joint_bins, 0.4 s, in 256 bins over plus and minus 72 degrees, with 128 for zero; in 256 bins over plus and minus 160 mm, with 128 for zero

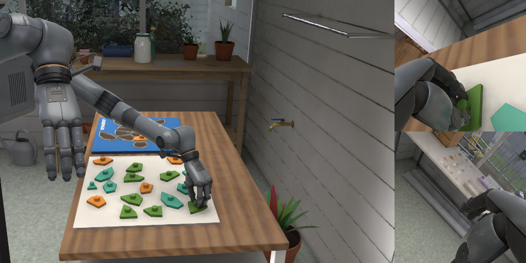R joints 93 60 -58 38 -123 85 -141, 740 -431 1230, 0 0 -100, 69 -72 0, 96, tips 17 -13 122, 29 106 123, 6 107 125, -18 107 121. L joints 48 29 -39 59 52 -50 -2, 750 178 835, 0 0 -100, -89 46 0, 11, tips 16 -34 123, 25 -63 124, 6 -61 123, -13 -40 63. Torso joints 678. Base. Camera 1223 -1010 1560, -35 87 -35, 92 39 4

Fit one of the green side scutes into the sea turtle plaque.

128 128 128 128 128 128 128 255 128 128 128 128 128 128 128 128 128 128 128 128 129 131 130 135 128 122 131 0 128 130 129 128 127 129 128 128 128 128 128 126 128 128 128 128
